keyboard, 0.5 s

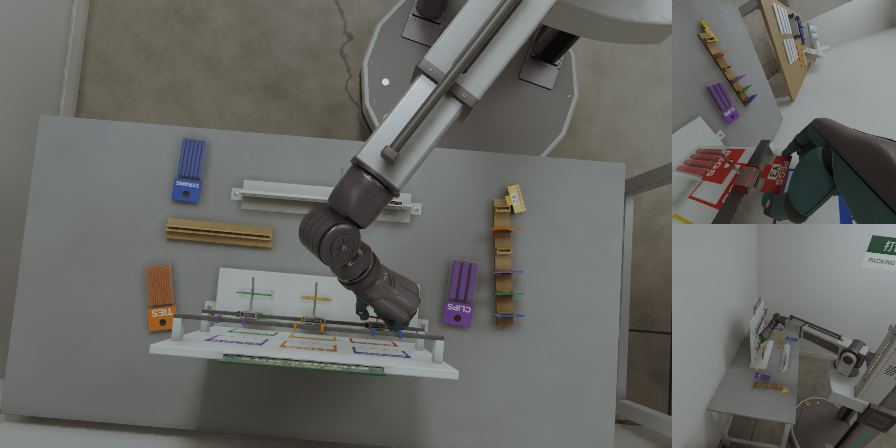R 85 1079 -43, -10 82 -56, 99 1 -16, 28, tips 16 12 122, 15 78 123, 7 33 70, -8 29 64, -17 31 57. Base. Camera 2066, 0 99 10, 100 0 0

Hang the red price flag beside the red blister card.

> a9 f7 s10 k1 q5 l1 x15
